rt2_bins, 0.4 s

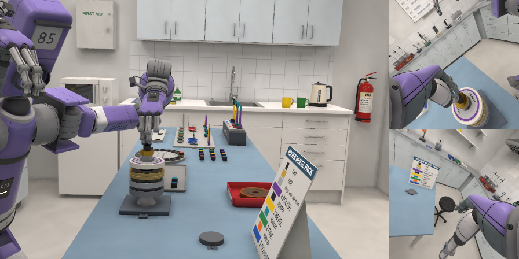R 369 -198 364, 0 0 -100, 100 0 0, 96, tips 15 -12 123, 21 106 124, 4 106 125, -13 107 122. L 377 220 202, 1 -1 -100, -42 91 -1, 0, tips 16 -44 123, 23 -56 126, 6 -54 125, -10 -40 66. Base. Camera 1038 -720 427, -47 87 -17, 88 48 3

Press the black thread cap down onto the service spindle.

0 128 128 128 128 128 128 0 128 128 128 128 128 128 128 128 128 128 128 128 128 128 124 128 128 128 210 127 136 130 128 128 128 128 128 128 128 128 128 128 128 128
